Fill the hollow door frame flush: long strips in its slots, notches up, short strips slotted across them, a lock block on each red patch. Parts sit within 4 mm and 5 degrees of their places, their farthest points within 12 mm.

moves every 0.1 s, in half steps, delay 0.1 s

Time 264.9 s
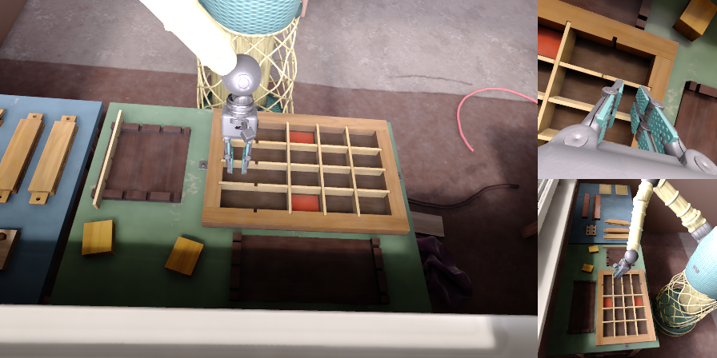C560 R498689367501593463400501500023e410557419

R393500502
R393500502500500503503
R395500501498500501503
R398498501
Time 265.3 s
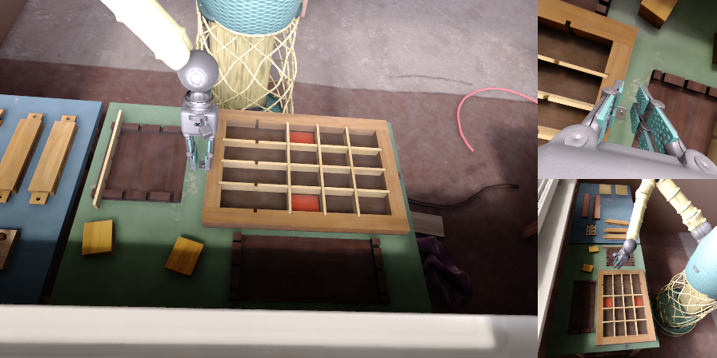C560 R472689367501593463400501500024e390558429

R396498503
R395498501
R395500501
R397500500
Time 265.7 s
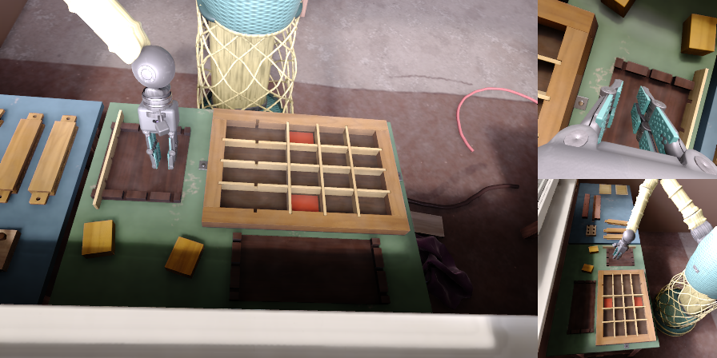C560 R449689368501593462400501500026e371562442

R401502501
R406504502
R419510501
R432512501
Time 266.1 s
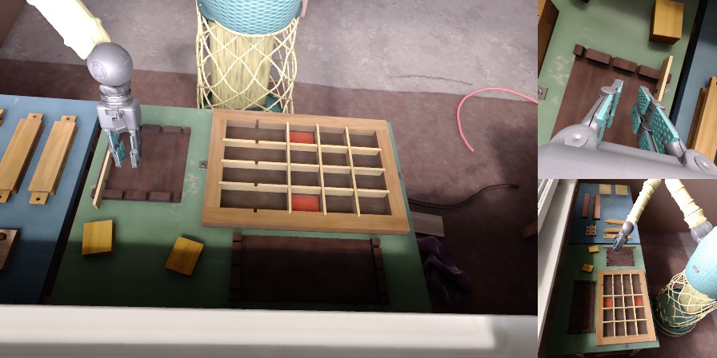C560 R428690368501593462400501500026e356568457

R446512499
R459512501
R473508500
R484504500
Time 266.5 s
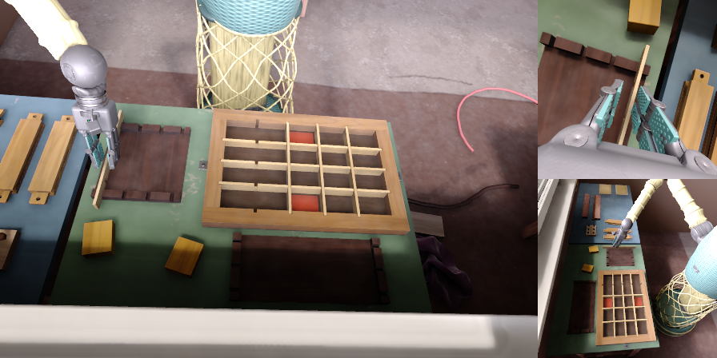C560 R415693368501593462400501500026e349572464

R493500501
hold
hold
hold
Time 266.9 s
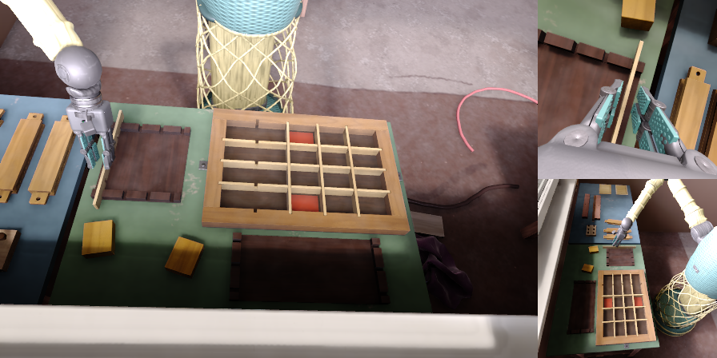C560 R413694368500593462400500500026e348573465

hold
hold
R503498500
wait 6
R500510500
